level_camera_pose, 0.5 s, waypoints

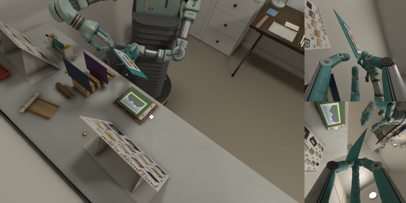R -115 602 697, 82 56 -15, 57 -72 40, 0, tips 0 -8 146, 5 4 144, -5 4 145. L -43 714 779, -15 -56 -81, 57 -72 39, 33, tips 0 25 146, 20 -12 147, -21 -13 146. Base. Camera 968, 10 82 56, 99 -12 0
R471650424582556485557428540000t500500500i500500500m500500500 L489678445485444419557428539033t500500500i500500500m500500500 B500500500

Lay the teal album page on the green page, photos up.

R471651424582556485556428540030t500525483i473484476m529482473 L486673439490445417559429540017t500492500i493504500m507505500
